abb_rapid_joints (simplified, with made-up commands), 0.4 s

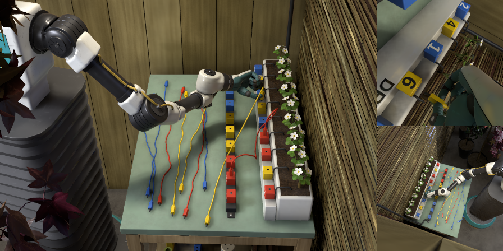R joints -1 41 67 -42 -41 12, 403 -695 145, -10 -96 -27, 99 -8 -11, 2, tips 19 34 107, 19 56 108, 7 46 62, -10 43 55, -22 42 50. Torso joints 439. Base. Camera -1042 -934 1242, 71 27 -65, 32 -95 -4
MoveAbsJ [-0.6,40.7,67.4,-42.0,-40.5,12.5], v10, fine, tool0;
g_MoveTo 2.1;
Set_thumb [19.4,33.9,106.8];
Set_index [18.6,56.3,107.5];
Set_middle [6.7,45.8,62.0];
Set_ring [-10.0,43.1,55.1];
Set_little [-21.9,41.6,50.4];
Set_torso [438.6];
Set_base [0.0,0.0,0.0];

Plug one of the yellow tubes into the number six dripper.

MoveAbsJ [0.6,39.2,63.5,-48.1,-38.9,15.4], v80, fine, tool0;
g_MoveTo 0.0;
Set_thumb [21.1,45.3,100.9];
Set_index [20.6,46.2,100.8];
Set_middle [6.7,45.8,62.1];
Set_ring [-10.1,43.1,54.8];
Set_little [-21.4,41.6,50.6];
Set_base [0.1,0.0,0.0];
